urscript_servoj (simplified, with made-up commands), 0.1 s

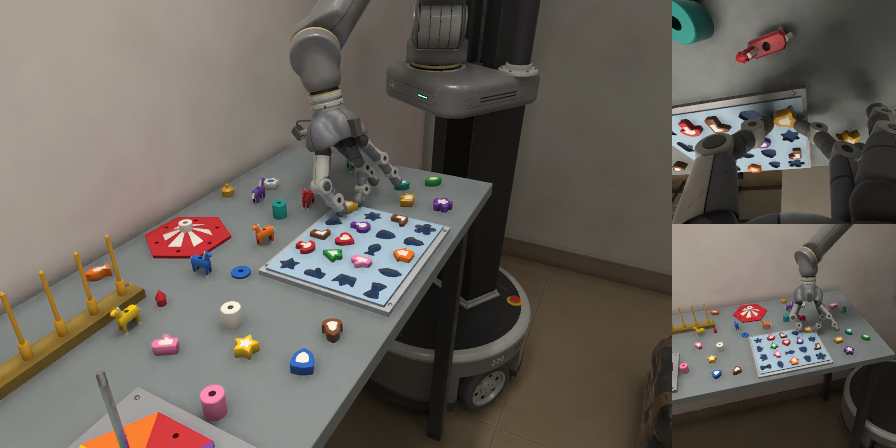R joints -54 35 -35 115 39 54 130, 474 279 837, -9 26 -96, -95 -32 0, 26, tips 0 -26 175, 30 111 167, 0 23 178, -30 111 167. Torso joints 705. Base. Camera 910 1042 1278, -41 -77 -49, -88 48 -2
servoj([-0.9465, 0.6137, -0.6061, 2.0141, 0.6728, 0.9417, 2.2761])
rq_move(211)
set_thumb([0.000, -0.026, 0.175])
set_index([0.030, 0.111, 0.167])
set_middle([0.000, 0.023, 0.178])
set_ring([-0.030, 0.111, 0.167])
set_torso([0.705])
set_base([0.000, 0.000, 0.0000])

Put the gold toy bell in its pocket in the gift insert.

servoj([-0.9462, 0.6146, -0.6056, 2.0144, 0.6733, 0.9413, 2.2759])
rq_move(236)
set_thumb([0.000, -0.024, 0.175])
set_index([0.030, 0.111, 0.168])
set_middle([0.000, 0.020, 0.177])
set_ring([-0.030, 0.111, 0.168])
set_base([0.000, 0.000, -0.0003])
